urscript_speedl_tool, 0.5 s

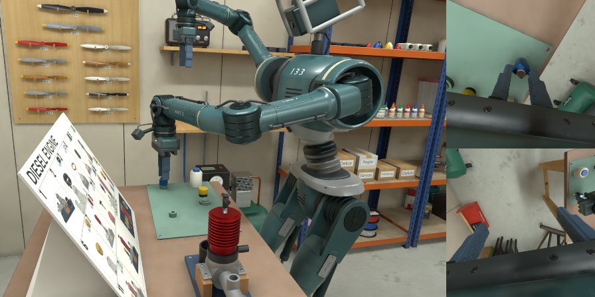R -134 35 1284, 0 100 0, 29 0 -96, 110. L -162 357 1001, 0 100 0, -43 0 90, 27. Base. Camera 403, 1 26 97, 100 -5 0

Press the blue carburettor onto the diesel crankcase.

speedl(in_tool([0.000, 0.000, 0.000, 0.00, 0.00, 0.00]), a=5) # right
rq_move(0) # right
speedl(in_tool([0.000, 0.000, 0.001, 0.00, 0.00, 0.00]), a=5) # left
rq_move(250) # left
set_base([0.000, 0.000, 0.000])
